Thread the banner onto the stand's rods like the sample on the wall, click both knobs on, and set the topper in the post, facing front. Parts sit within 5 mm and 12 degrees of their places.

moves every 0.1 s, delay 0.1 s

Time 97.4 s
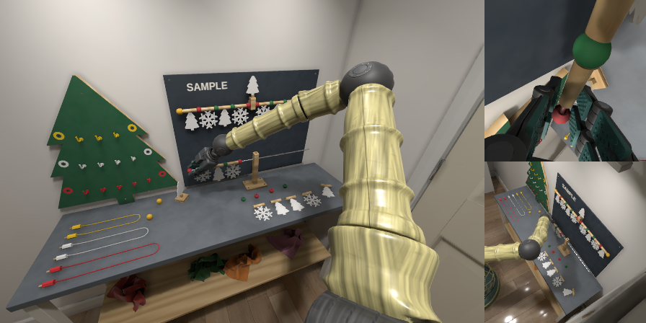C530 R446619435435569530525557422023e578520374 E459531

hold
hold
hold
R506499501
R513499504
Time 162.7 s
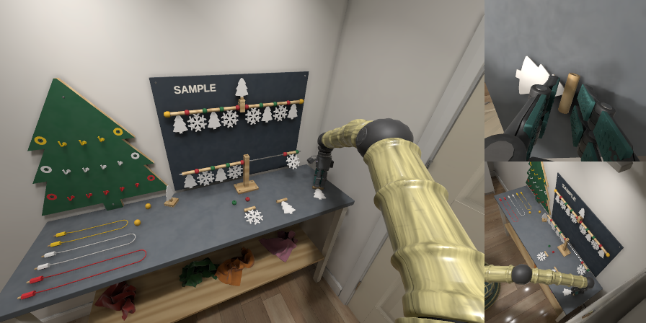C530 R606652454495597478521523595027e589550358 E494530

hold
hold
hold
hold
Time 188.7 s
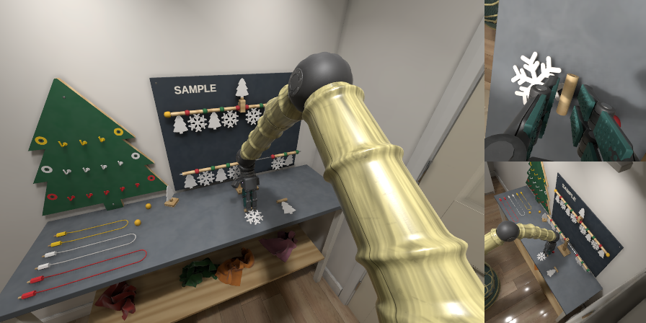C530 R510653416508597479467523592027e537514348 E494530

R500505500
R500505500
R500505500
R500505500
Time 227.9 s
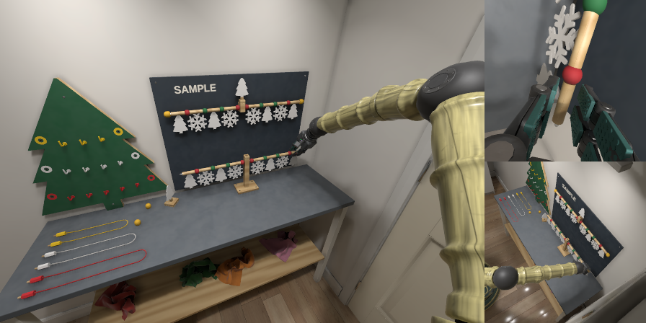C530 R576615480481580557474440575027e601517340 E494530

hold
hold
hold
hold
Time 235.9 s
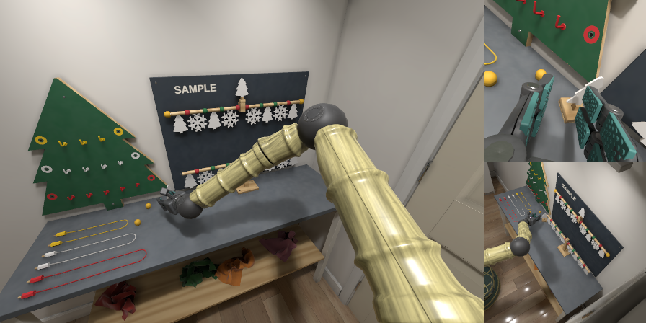C530 R412639409435540565566487574040e543547363 E494530

R450510512498504510500e466541505
R460512515499503508500e471538503
R472512518500502505500
R483513518500501503500
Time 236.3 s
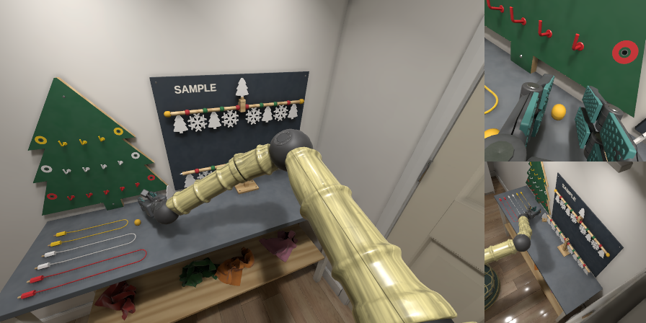C530 R391644415434533568571498570040e529562364 E494530

R491510515
R497506511501500501500
hold
hold
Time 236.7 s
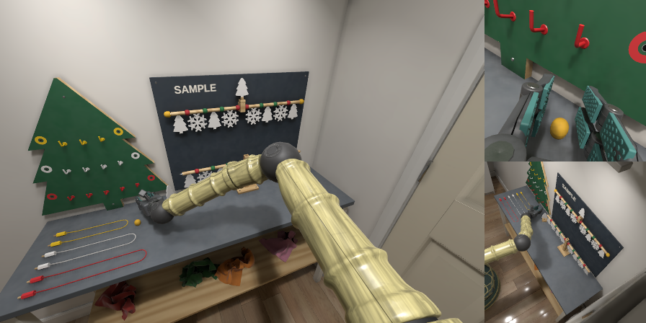C530 R388648421434531568572500570040e528568364 E494530

R500499501500500500500
R500500501
hold
hold
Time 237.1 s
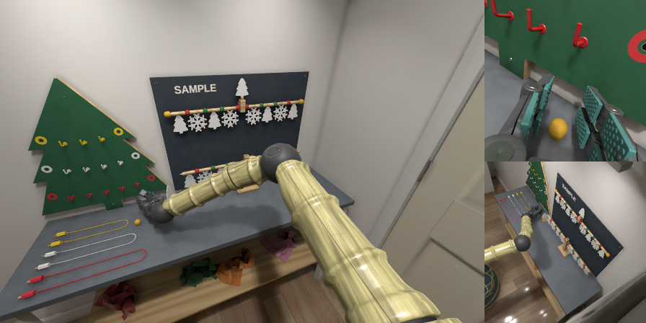C530 R388648421434531568572500570040e528568365 E494530

R501501500
R501502500
R501503500
R501503500
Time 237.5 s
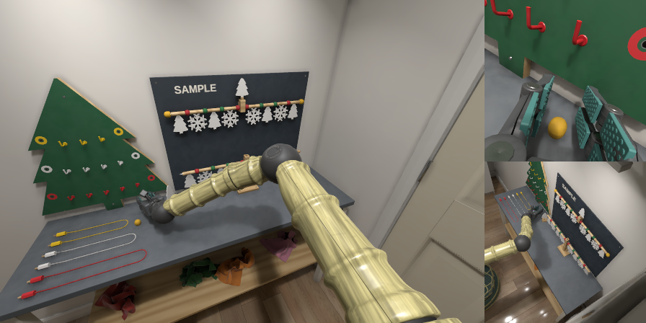C530 R388648421434531568572500570040e528569365 E494530

R501504500
R500505500
R500505500
R500505500
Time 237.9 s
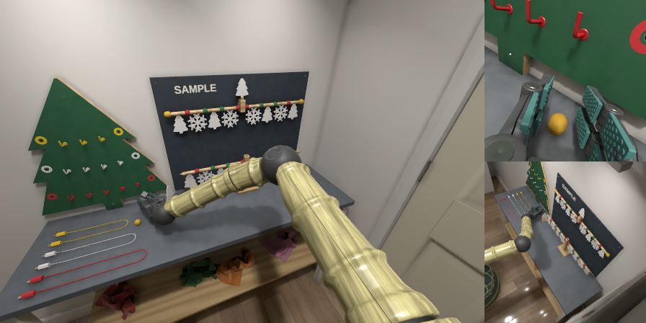C530 R388650421434531568572500570040e528570365 E494530

R500505500
R500505499
R500505499
R500505500
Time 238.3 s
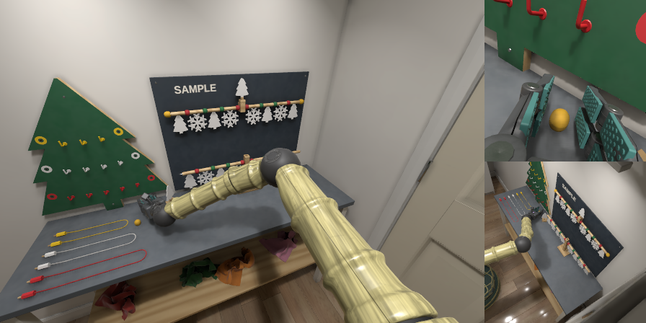C530 R388653421434531568572500570040e528573365 E494530

R500505500
R500505499
R500505499
R500500500500500500472
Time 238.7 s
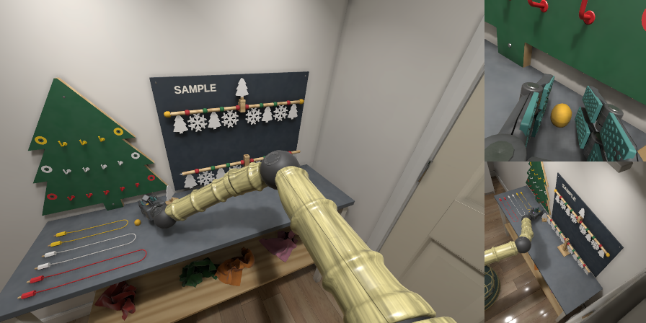C530 R388654421434531568572500570040e528574365 E494530

hold
hold
hold
hold
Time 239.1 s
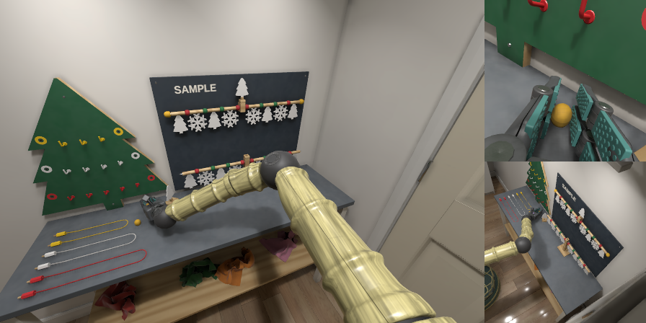C530 R388654421434531568572500570023e528574365 E494530

hold
R500496499
R500491499
R501483497
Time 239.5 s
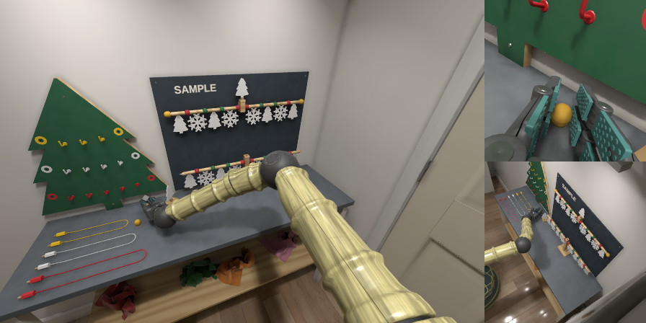C530 R389653421434531568572500570023e528573365 E494530

R502478494
R504476490
R504478488
R502486492
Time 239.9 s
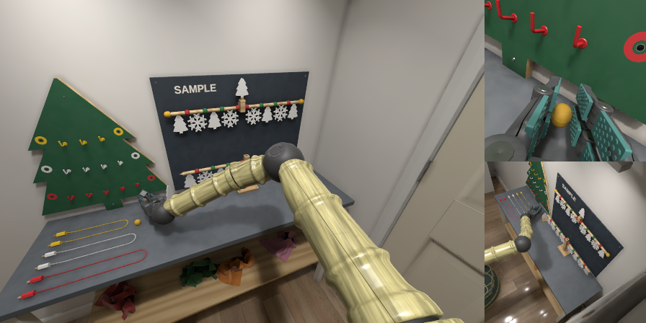C530 R390644417434531568572500570023e531564365 E494530

hold
hold
hold
hold
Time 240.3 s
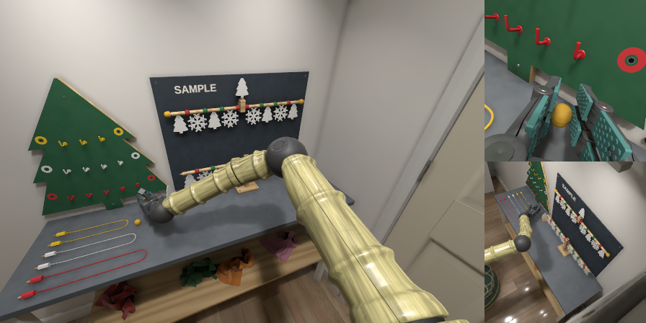C530 R390642416434531568572500570023e531563364 E494530

hold
R501500501
hold
hold
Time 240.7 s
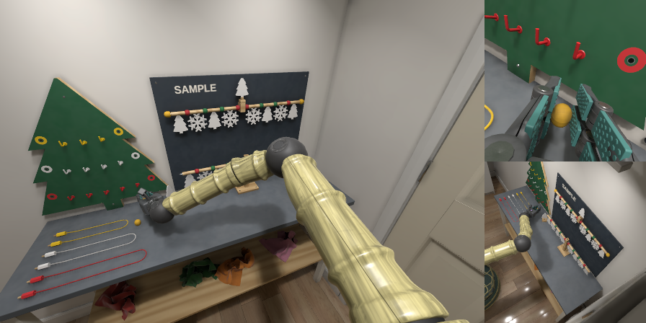C530 R390642416434531568572500570023e531563365 E494530

hold
R505499498502498497500e501491499
R512496497505495494500e505481498
R522492495509492490500
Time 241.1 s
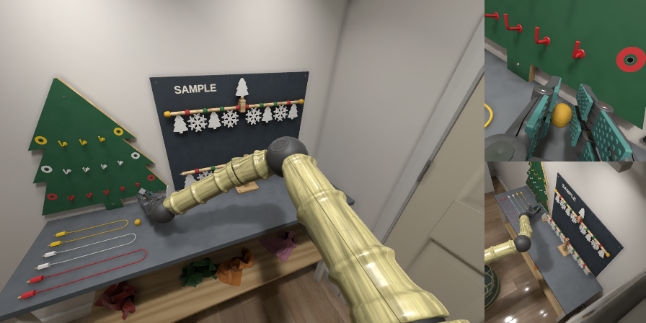C530 R392642416433531567570496571023e533559364 E494530

R530490492513488485500
R537487490516485481500
R542486489517484479500
R543486489518483478500e517442482
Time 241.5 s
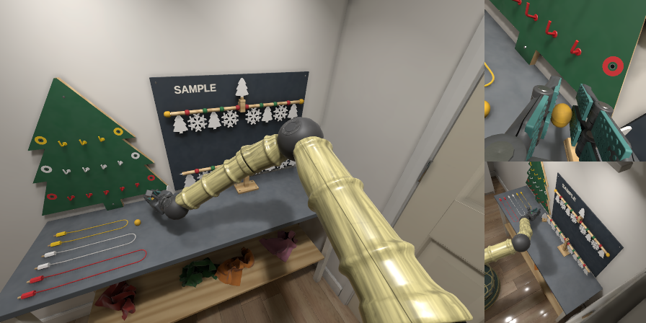C530 R406637412429534561551465579023e542540360 E494530

R544486490519483477500
R544485489519483477500
R544485489518483477500
R544486489518482477500
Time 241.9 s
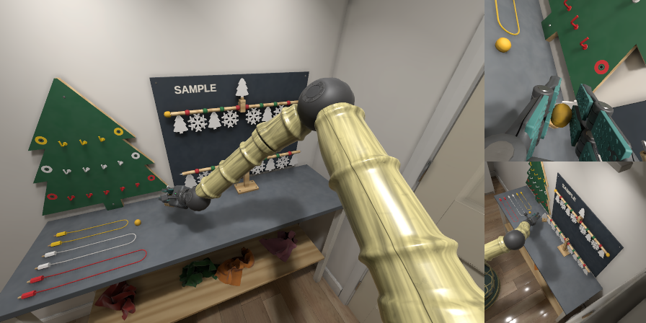C530 R425631407427543554513432572023e548517351 E494530

R544486489518482477500e507452470
R544486489518483477500
R543486490518483478500
R539487490517485480500
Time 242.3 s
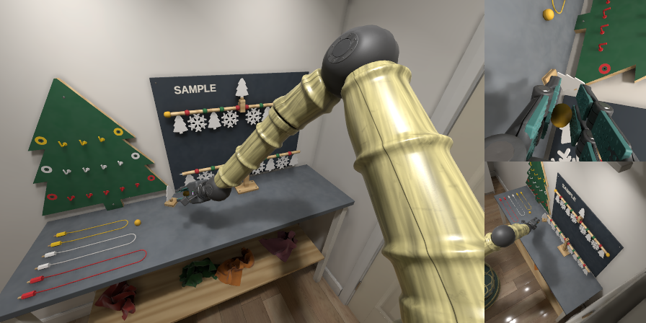C530 R445624402431554548470418549023e552498338 E494530

R534489492515487482500
R524492494511490486500
R514495497506494492500
R507499499503497496500
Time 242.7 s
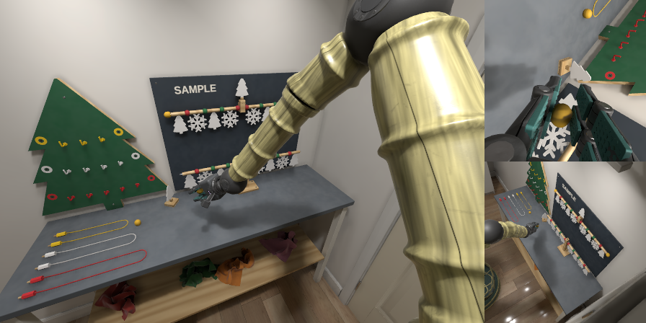C530 R458620398436560548445421526023e552488329 E494530

R502500500
hold
hold
hold
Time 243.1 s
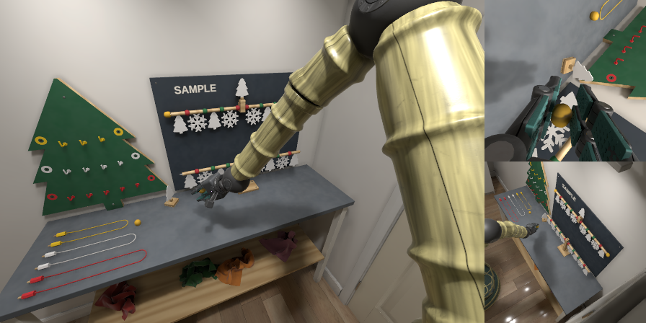C530 R459620398436561547442422523023e552488328 E494530

R500500500 B500500496
B500500483
B500500466
R502499500 B500500452
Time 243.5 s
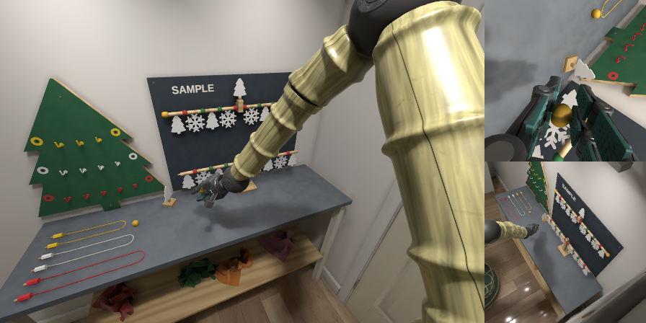C530 R459620398437561547442422523023e554488327 E494530

R503499500 B500500446
B500500449
B500500461
B500500478
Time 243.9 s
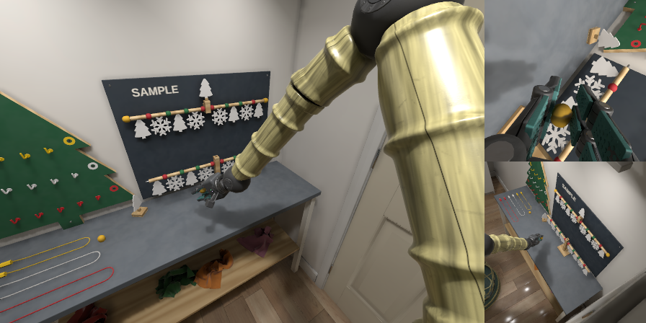C530 R459620398436561547443421523023e554488328 E494530

R498501500
R497501500
hold
hold
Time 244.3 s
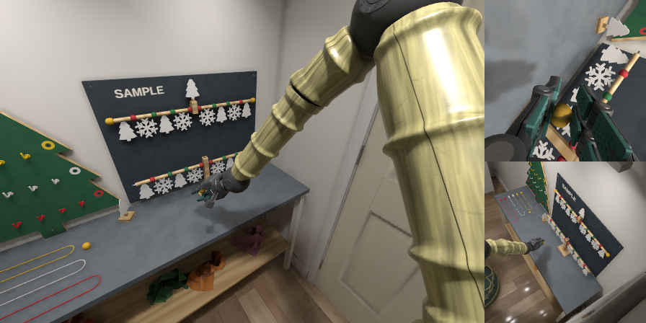C530 R459620398436561547443422523023e552488328 E494530

hold
hold
hold
hold
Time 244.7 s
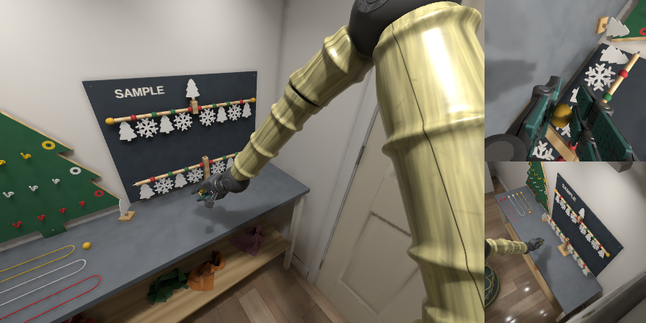C530 R459620398436561547443422523023e552488328 E494530

R503500504502498498500
R508500510504495496500
R515500518507490493500
R521500524510486490500
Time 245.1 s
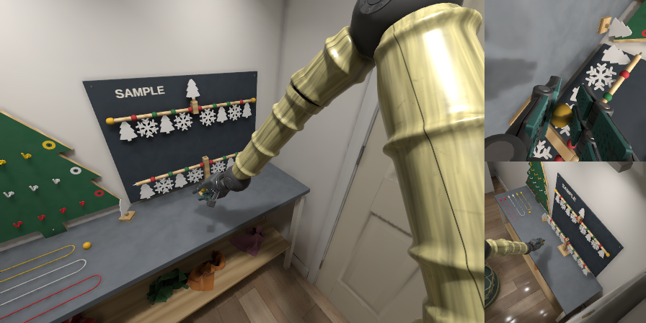C530 R462620401436562546438423517023e557490330 E494530

R526499530513483488500
R527499533514482487500
R526500531513483487500
R523500528511486489500
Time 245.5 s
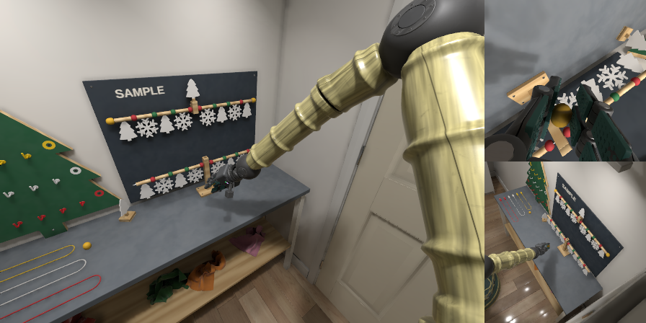C530 R473620414437566542424437485023e579501336 E494530

R520500525510487490500
R520500524511487490500
R523500528512485490500
R526499531513483488500
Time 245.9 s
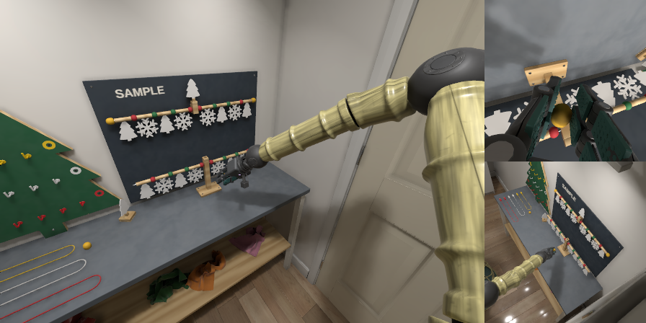C530 R482620425440569540421455459023e602521342 E494530

R530500534514482487500
R530500535515481486500
R529499536516480486500e518536505
R529499536517480487500e514532504
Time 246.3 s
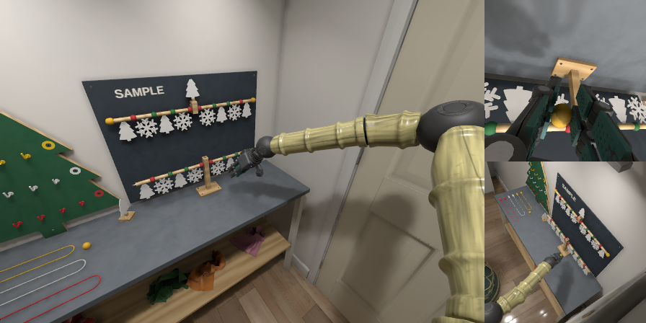C530 R496620440444573539430483431023e615541344 E494530

R530500537519480488500e512529503
R530500537520480489500e511527502
R529499536519481490500e510528502
R528499535519481491500e508530503
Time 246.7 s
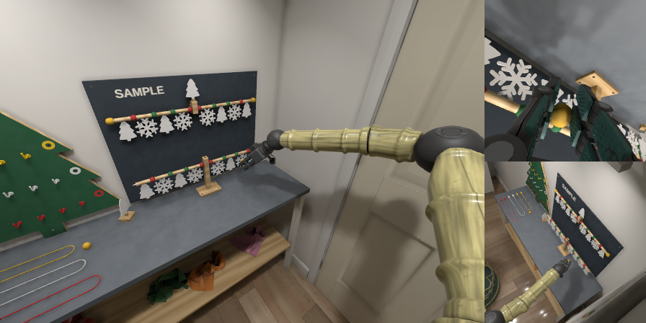C530 R510620457445573542454516413023e620554345 E494530

R528500535519481491500e506531503
R528500534519481492500
R527499533519482492500
R526499533519482492500
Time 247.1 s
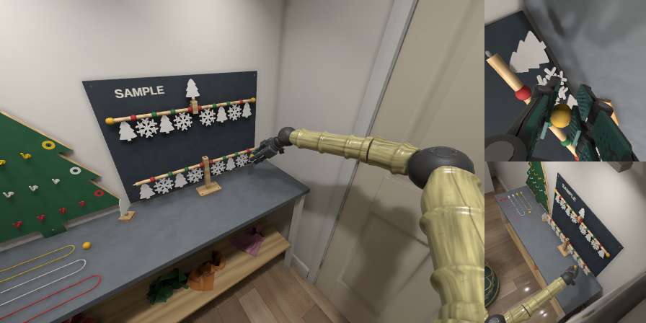C530 R523619472442568545485545412023e622567346 E494530

R525499533518483492500
R525500533518483492500
R524499532518483492500
R521499532517484493500
